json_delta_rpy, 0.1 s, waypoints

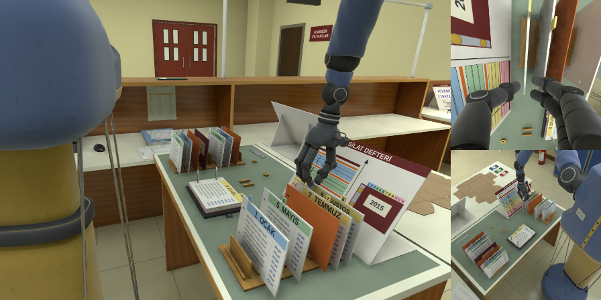R 88 -757 972, -3 13 -99, -26 96 13, 19, tips 0 -22 177, 15 20 178, -15 20 178. Base. Camera -664 -379 1333, 94 -12 -33, -12 -99 3

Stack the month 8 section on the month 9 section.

{"arm": {"position": {"x": -0.1, "y": -0.1, "z": -0.1}, "grip": 0.07, "thumb": {"thumb_x": 0.0, "thumb_y": 6.0, "thumb_z": 0.0}, "index": {"index_x": 0.0, "index_y": -5.0, "index_z": 0.0}, "middle": {"middle_x": 0.0, "middle_y": -4.0, "middle_z": 1.0}}, "base": {"forward": 0.1, "left": 0.0, "turn_left": 0.0}}
